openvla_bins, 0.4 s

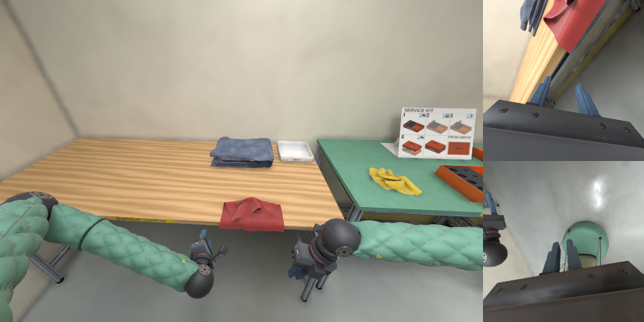R 164 346 563, -38 76 53, 92 35 16, 14. L -144 317 755, -8 -21 98, 31 92 22, 47. Base. Head 3 33. Camera 1454, 0 -84 -55

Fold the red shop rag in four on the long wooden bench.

128 128 128 128 128 128 32 148 123 123 164 129 167 117 128 128 128 128 128
